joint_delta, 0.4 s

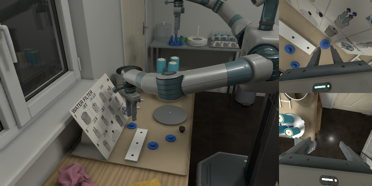R joints 130 65 -108 98 -71 106 -147, 526 -470 404, 0 0 -100, 0 -100 0, 128. L joints 87 33 -101 82 -91 77 -82, 689 217 71, 0 0 -100, 75 -66 0, 42. Torso joints 700. Base. Camera 362 1202 790, 24 -84 -48, -97 -25 -3

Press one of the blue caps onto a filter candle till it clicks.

L488499497491490488495500 B500500500
